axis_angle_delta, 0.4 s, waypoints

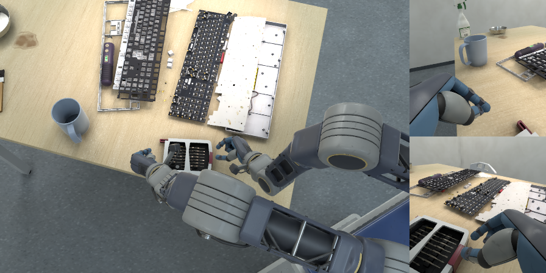R 656 217 56, 39 59 -71, 84 -55 0, 8, tips 13 25 105, 13 54 105, 5 37 62, -9 34 55. L 755 401 69, 54 -39 -75, -59 -81 0, 0, tips 7 -42 101, 16 -35 102, 5 -37 55, -8 -36 48. Camera 337 449 1120, 33 -19 -92, -49 -87 0

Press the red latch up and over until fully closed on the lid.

right position: 0.1 -0.9 4.0; gripper: 5.9; thumb: 0.0 -3.5 -0.1; index: 0.0 3.5 -0.1; middle: 0.0 0.0 0.0; ring: 0.0 0.0 0.0
left position: -3.1 3.3 4.6; gripper: 6.0; thumb: 0.4 5.4 0.1; index: -0.2 -5.6 0.1; middle: 0.0 0.0 0.8; ring: 0.0 0.2 0.7
